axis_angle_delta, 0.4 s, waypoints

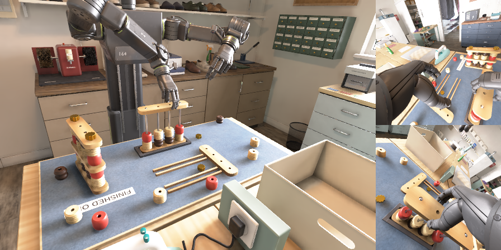R 429 31 204, 0 0 -100, 100 1 0, 44, tips 13 11 105, 20 68 105, 5 68 106, -8 36 47, -19 36 43. L 529 134 342, -26 -37 -89, -82 58 0, 57, tips 12 -4 105, 20 -74 105, 5 -74 105, -8 -34 55, -18 -33 50. Base. Camera 1161 -347 526, -75 48 -45, 51 86 5

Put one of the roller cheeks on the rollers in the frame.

right position: 0.0 0.0 -6.7; rotation: -0.25 0.35 -0.90 0.1; gripper: 2.9; thumb: 0.2 3.2 -0.9; index: -0.2 -1.6 -0.3; middle: -0.1 -1.6 -0.5; ring: 0.0 0.0 0.0; little: 0.0 0.0 0.0
left position: 0.0 0.0 0.0; gripper: 5.8; thumb: 0.0 0.0 0.0; index: 0.0 0.0 0.0; middle: 0.0 0.0 0.0; ring: 0.0 -0.1 0.0; little: 0.0 0.0 0.0
base: 0.0 0.0 0.0
